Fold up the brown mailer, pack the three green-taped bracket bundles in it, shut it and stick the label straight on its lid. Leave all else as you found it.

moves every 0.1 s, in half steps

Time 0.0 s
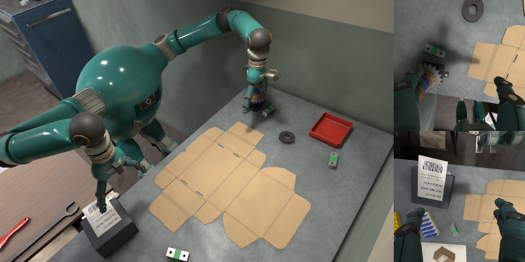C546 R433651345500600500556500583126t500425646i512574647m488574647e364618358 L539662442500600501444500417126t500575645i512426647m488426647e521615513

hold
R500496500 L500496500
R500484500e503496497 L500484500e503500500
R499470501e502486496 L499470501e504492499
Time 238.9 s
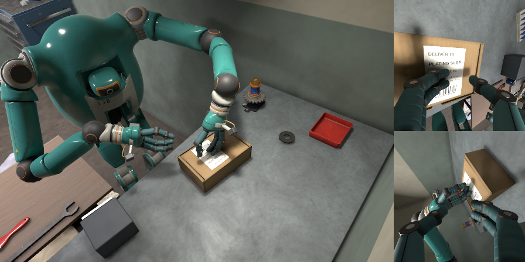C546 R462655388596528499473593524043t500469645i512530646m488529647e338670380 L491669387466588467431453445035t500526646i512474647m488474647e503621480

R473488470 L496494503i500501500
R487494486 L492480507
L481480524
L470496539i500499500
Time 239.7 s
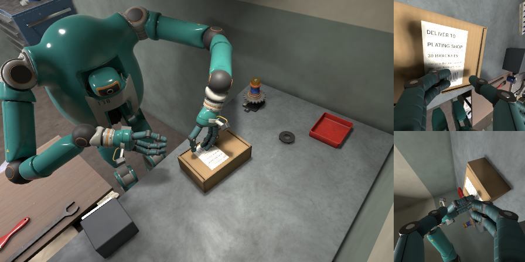C546 R457653382596528500473593524044t500469645i512530646m488530647e334667377 L486669393466588468431453445033t500526646i512476646m488476646e505622486

L497490496i500499501m500499501
L493476492
L483478477
L475496466
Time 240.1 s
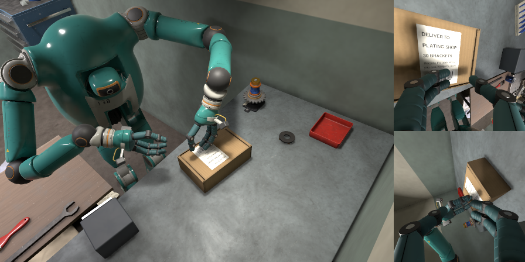C546 R457653382596528500473593524044t500469645i512530646m488530647e334667377 L484666391466588468431453445035t500526646i512475647m488475647e505620484

L482516474
L494528490
L500522500
L502506501
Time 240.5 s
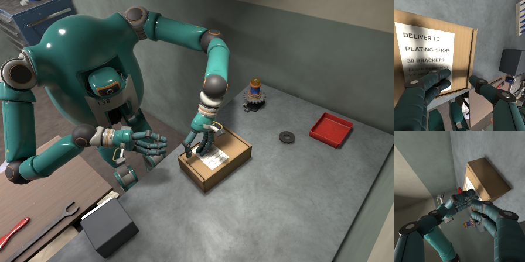C546 R457653382596528500473593524044t500469645i512530646m488530647e334667377 L482669387466588468431453445033t500526646i512476646m488476647e503622480

L502490496
L509474487m500498500
L531476460m500499500
L550490436
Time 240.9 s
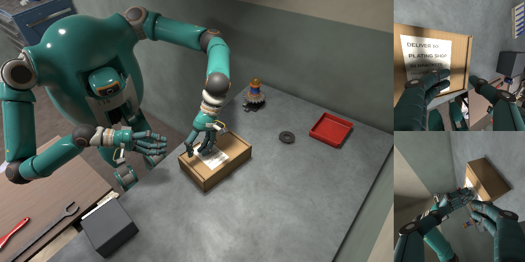C546 R457653382596528500473593524044t500469645i512530646m488530647e334667377 L485665383466588468431453445034t500526646i512475647m488475647e502620476

L541510445
L519526474
L506526497
hold
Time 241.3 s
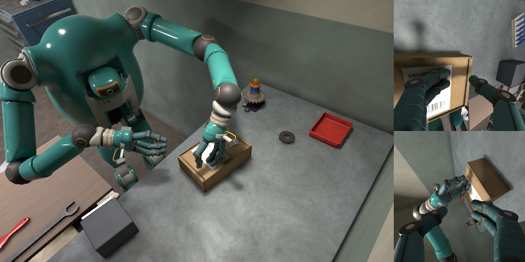C546 R457653382596528500473593524044t500469645i512530646m488530647e334667377 L491669376465588468431453445033t500526646i512476646m488476646e497620468

L503496504
L508480506
L529476522
L559486547
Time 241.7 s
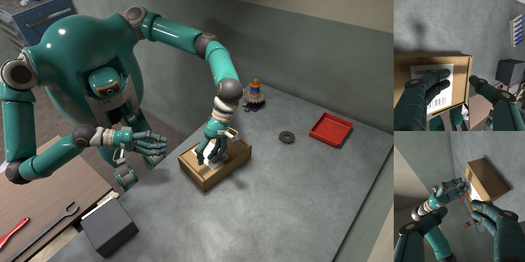C546 R457653382596528500473593524044t500469645i512530646m488530647e334667377 L493666378466588468431453445034t500526646i512475647m488475647e498618470

L557508546
L527526521
L504528502
hold
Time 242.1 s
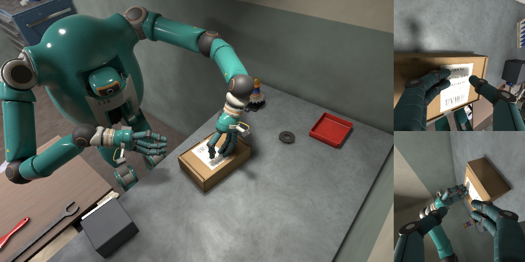C546 R457653382596528500473593524044t500469645i512530646m488530647e334667377 L501669384466588468431453445033t500526646i512476646m488476646e501620474

L496498503
L494484508
L477480531
L451486562
